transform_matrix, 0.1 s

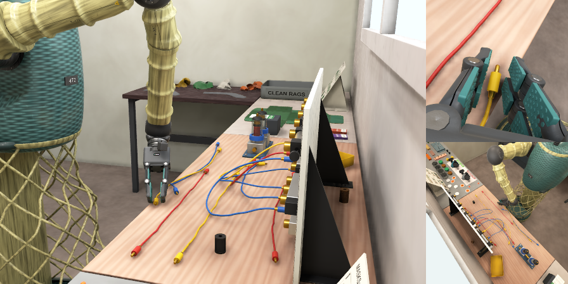R 514 -54 31, 28 -64 -71, -92 -40 0, 26. Camera 1089 -1113 527, -34 90 -27, 94 35 0
matrix: 0.285 -0.916 0.281 0.514 -0.655 -0.400 -0.641 -0.054 0.700 -0.002 -0.714 0.031; gripper: 0.026

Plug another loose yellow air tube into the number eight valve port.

matrix: 0.287 -0.916 0.279 0.514 -0.655 -0.400 -0.641 -0.054 0.699 0.001 -0.715 0.028; gripper: 0.000
